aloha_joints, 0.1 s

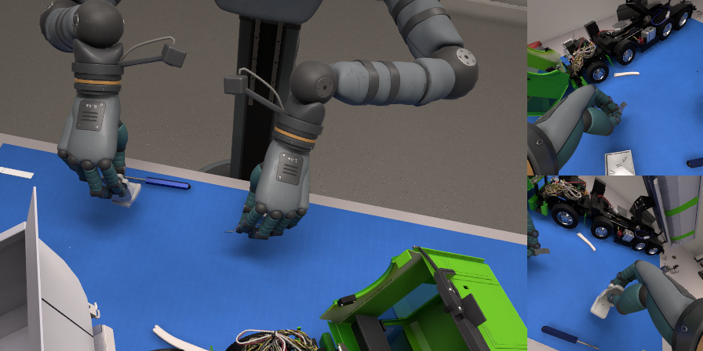R joints 59 29 -36 96 -140 93 -142, 548 -128 98, 0 11 -99, 100 3 0, 0, tips 16 38 123, 23 53 126, 6 52 124, -10 43 56, -22 42 51. L joints 72 35 -69 98 49 -75 79, 543 61 66, 3 -33 -94, -98 -20 4, 0, tips 16 -46 121, 21 -56 126, 3 -54 127, -14 -51 124, -27 -48 108. Torso joints 676. Camera 1037 115 747, -65 -5 -76, -18 98 9
[1.262, 0.605, -1.201, 1.716, 0.851, -1.313, 1.370, 0.00, 0.016, -0.046, 0.121, 0.021, -0.056, 0.126, 0.003, -0.054, 0.127, -0.014, -0.051, 0.124, -0.027, -0.048, 0.108, 1.021, 0.501, -0.637, 1.679, -2.440, 1.620, -2.481, 0.00, 0.016, 0.038, 0.123, 0.023, 0.053, 0.126, 0.006, 0.052, 0.124, -0.010, 0.043, 0.056, -0.022, 0.042, 0.051, 0.676]

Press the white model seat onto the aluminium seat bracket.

[1.297, 0.589, -1.247, 1.687, 0.853, -1.325, 1.239, 0.00, 0.020, -0.076, 0.102, 0.020, -0.031, 0.114, 0.004, -0.044, 0.122, -0.013, -0.047, 0.122, -0.027, -0.048, 0.108, 1.085, 0.482, -0.684, 1.557, -2.408, 1.639, -2.491, 0.00, 0.021, 0.080, 0.097, 0.018, 0.030, 0.113, 0.004, 0.028, 0.106, -0.010, 0.043, 0.056, -0.022, 0.042, 0.051, 0.677]
